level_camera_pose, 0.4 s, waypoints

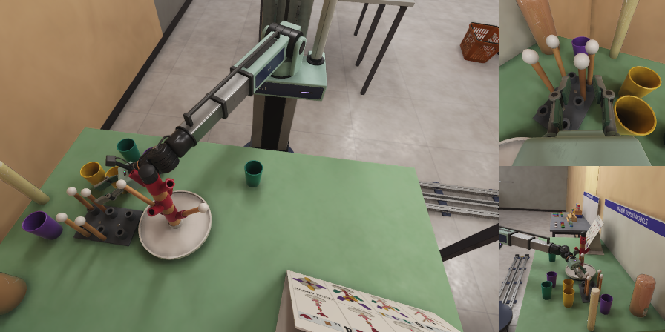R -447 685 372, -87 34 -35, -38 0 93, 40. Base. Camera 815, 2 82 58, 100 -2 0
R388671343413534465462500593040 B500500500

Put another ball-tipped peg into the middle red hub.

R380675340413534464462500593040
